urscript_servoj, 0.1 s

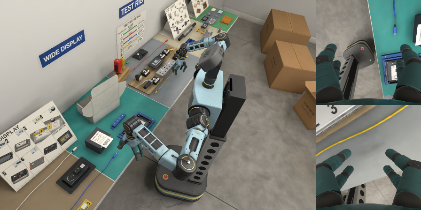R joints 51 122 -83 118 -83 57 -51, 231 -533 62, 0 0 -100, -70 -71 0, 62, tips 19 -39 131, 19 39 131, -19 39 131, -19 -39 131. L joints 126 87 -116 118 -84 98 1, 383 379 201, 0 0 -100, 87 -50 0, 112, tips 19 66 131, 19 -66 131, -19 -66 131, -19 66 131. Torso joints 676. Base. Camera 225 1018 1299, 6 -67 -74, -97 -20 11
servoj([0.8960, 2.1380, -1.4550, 2.0585, -1.4557, 0.9996, -0.8885]) # right
rq_move(114) # right
set_thumb([0.019, -0.039, 0.131]) # right
set_index([0.019, 0.039, 0.131]) # right
set_middle([-0.019, 0.039, 0.131]) # right
set_ring([-0.019, -0.039, 0.131]) # right
servoj([2.1988, 1.5224, -2.0258, 2.0559, -1.4635, 1.7080, 0.0117]) # left
rq_move(0) # left
set_thumb([0.019, 0.066, 0.131]) # left
set_index([0.019, -0.066, 0.131]) # left
set_middle([-0.019, -0.066, 0.131]) # left
set_ring([-0.019, 0.066, 0.131]) # left
set_torso([0.676])
set_base([0.000, 0.000, 0.0000])

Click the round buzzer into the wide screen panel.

servoj([0.9583, 2.1188, -1.5407, 1.7725, -1.3370, 1.0228, -1.3504]) # right
rq_move(113) # right
servoj([2.1989, 1.5217, -2.0257, 2.0564, -1.4638, 1.7083, 0.0126]) # left
set_base([0.000, 0.000, 0.0002])
